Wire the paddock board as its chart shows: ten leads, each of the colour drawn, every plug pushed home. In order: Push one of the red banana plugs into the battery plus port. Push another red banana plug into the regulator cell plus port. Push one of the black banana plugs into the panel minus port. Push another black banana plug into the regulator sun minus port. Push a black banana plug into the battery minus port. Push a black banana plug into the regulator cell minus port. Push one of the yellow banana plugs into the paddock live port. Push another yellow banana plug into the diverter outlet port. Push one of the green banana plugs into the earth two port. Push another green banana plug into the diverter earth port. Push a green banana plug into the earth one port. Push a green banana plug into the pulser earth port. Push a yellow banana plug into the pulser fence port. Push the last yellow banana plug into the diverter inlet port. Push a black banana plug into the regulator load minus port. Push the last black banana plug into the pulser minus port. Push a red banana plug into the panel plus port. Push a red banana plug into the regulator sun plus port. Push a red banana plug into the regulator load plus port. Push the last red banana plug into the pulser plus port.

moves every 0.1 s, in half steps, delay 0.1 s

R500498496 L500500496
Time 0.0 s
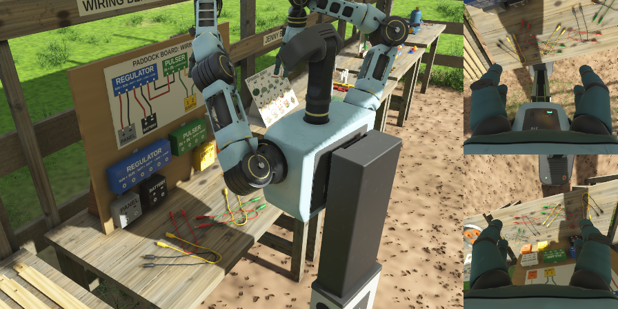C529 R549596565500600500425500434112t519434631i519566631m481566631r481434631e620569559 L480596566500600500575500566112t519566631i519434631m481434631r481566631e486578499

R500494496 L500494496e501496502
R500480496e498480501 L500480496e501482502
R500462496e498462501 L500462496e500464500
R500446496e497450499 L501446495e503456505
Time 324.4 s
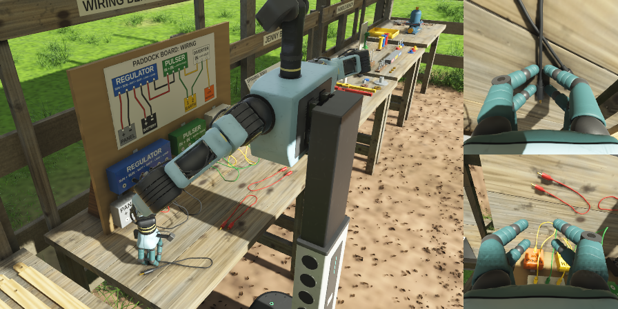C529 R550687651494600502457499410036t519474631i519526631m481526631r481474631e623612629 L425742504500600500478500402002t519510630i519491630m481487630r481513630e449636453

L502508499i500509496m500512495r500487495
Lt500494497i500511495m500514494r500486494
L501508497t500493497i500512495m500515494r500485494
Lt500492497i500513494m500516494r500483494
L501508497t500491496i500514493m500517492r500482492
Lt500490496i500515493m500518492r500481492
L502504499t500490495i500516492m500519491r500480491
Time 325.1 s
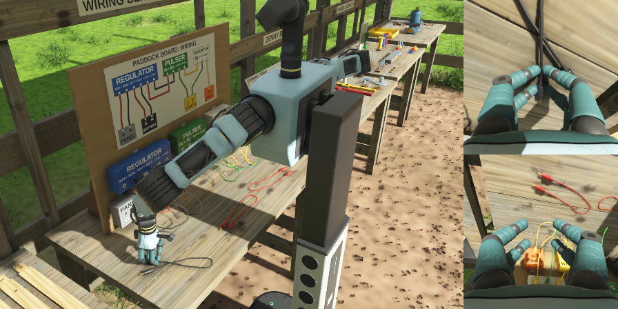C529 R550687651494600502457499410036t519474631i519526631m481526631r481474631e624612629 L425743504499600500479500402001t519509630i519492629m481488630r481512630e449636453

L504478500t500489495i500517491m500520490r500479490
L509446499500500500500t500488494i500519490m500522489r500478489
L514404503501502502500t500487494i500520489r500477488
L522376510501506502500t500487493i500521488m500524487r500476487
L530358519500510500500t500486493m500525487r500475487
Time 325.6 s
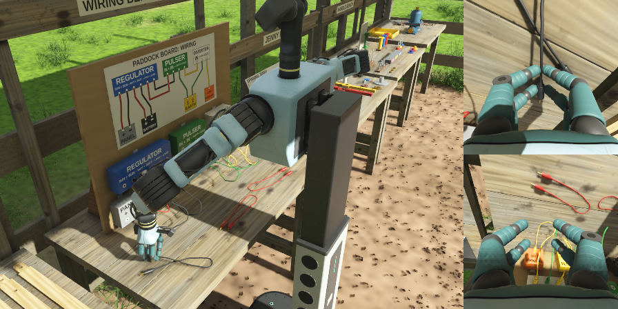C529 R549687651494600502457500410036t519474631i519526631m481526631r481474631e624612629 L427733505499600500478500402000t519509629i519492629m481488630r481512630e450629447

L538352529500514500500t500485493i500523487m500526486r500474486
L544350539499516498500
L551354546500516500500
L562362556499518498500t500485492i500523486
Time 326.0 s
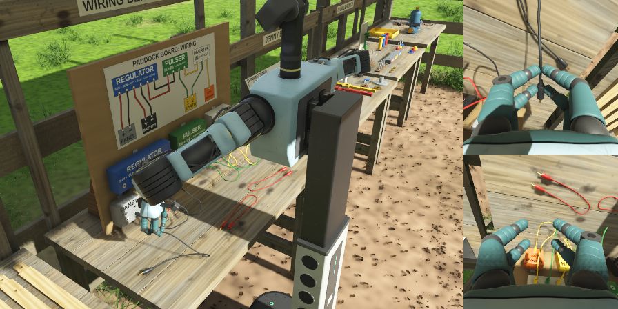C529 R549687651494600502457500410036t519474631i519526631m481526631r481474631e624612629 L433707510498600501470500404000t519509629i519492629m481488630r481512630e452620442

L571372567500518500500
L580388580500520500500e465508547
L589408594500520500500e449522575
L596434606499520498500e439538604
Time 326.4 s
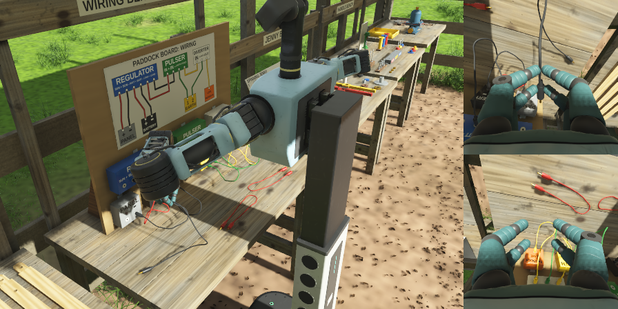C529 R549687651494600502457500410036t519474631i519526631m481526631r481474631e624612629 L445686522498600501460500408000t519509629i519492629m481488630r481512630e447620448

L598454616499520498500e438548635
L591476625502520499500e450550658
L580494634502518499500e465546668
L555518639502516499500
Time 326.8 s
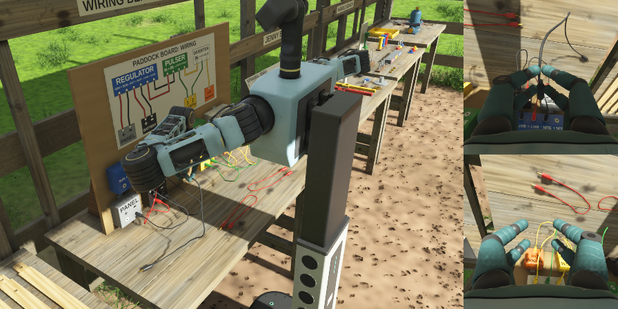C529 R549687651494600502457500410036t519474631i519526631m481526631r481474631e624612629 L462679546499600500449500414000t519509629i519492629m481488630r481512630e438629474

L527536642502514499500
L490552639503512501500
L458558632503510501500
L429554612
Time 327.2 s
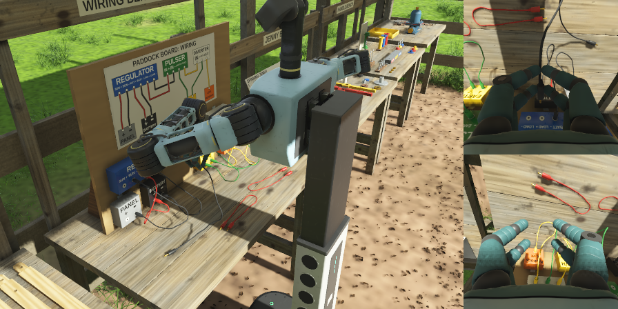C529 R550687652494600502457500410036t519474631i519526631m481526631r481474631e624612629 L463687571499600500442499418000t519509629i519492629m481488630r481512630e439634498

L413544589
L417532564
L429522545
L454512525
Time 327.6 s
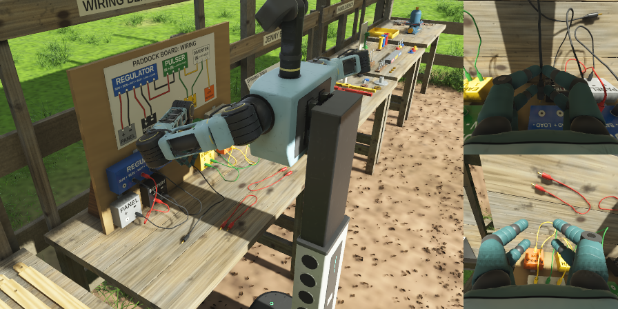C529 R549687652494600502457500410036t519474631i519526631m481526631r481474631e624612628 L449693584499600500441500419000t519509629i519492629m481488630r481512630e441635508

hold
hold
hold
hold
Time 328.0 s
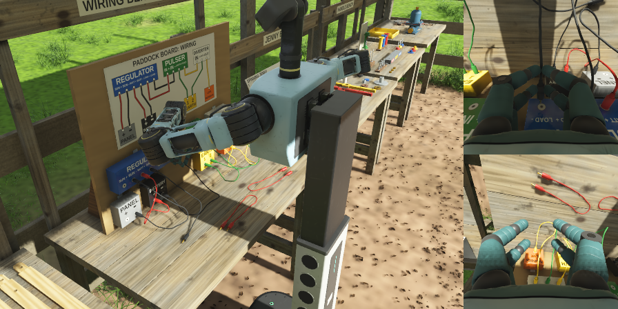C529 R550687651494600502457499410036t519474631i519526631m481526631r481474631e624612628 L446694586499600501441500419000t519509629i519492629m481488630r481512630e441635509

hold
hold
L498500497
hold
hold
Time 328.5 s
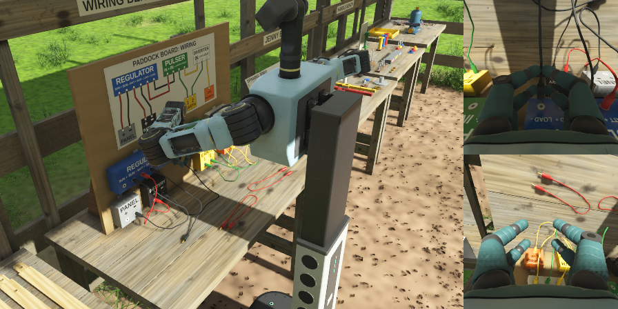C529 R550687651494600502457499410036t519474631i519526631m481526631r481474631e624612628 L446694586499600501441500419000t519509629i519492629m481488630r481512630e441635509

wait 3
L496500500
L492500502501498502500
L489500504
L489498504
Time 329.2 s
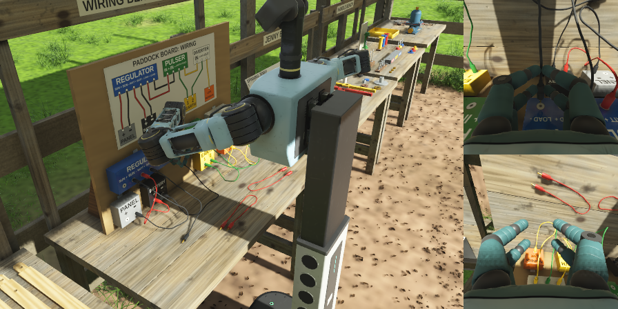C529 R550687651494600502457499410036t519474631i519526631m481526631r481474631e624612628 L445694586498600501442500419000t519509629i519492629m481488630r481512630e442635509

L490498503500500500500
L491498505
L491500505
L492500502
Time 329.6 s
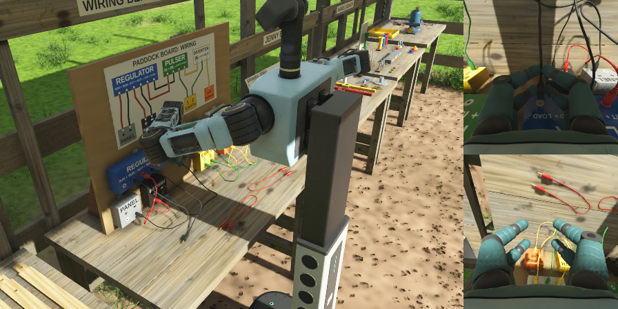C529 R549687651494600502457499410036t519474631i519526631m481526631r481474631e624612628 L443694588498600501442500419000t519509629i519492629m481488630r481512630e442634510

L496498500
hold
hold
hold
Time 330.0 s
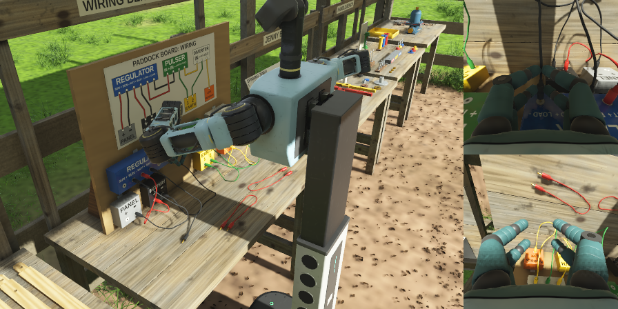C529 R550687651494600502457499410036t519474631i519526631m481526631r481474631e624612628 L443694588498600501442500419000t519509629i519492629m481488630r481512630e442634511

L497500499t500481489i500528481m500532480r500468480
L494500501t500480489i500530480m500533479r500467479
L490500503t500480488i500530479m500533478r500467478
L490500506
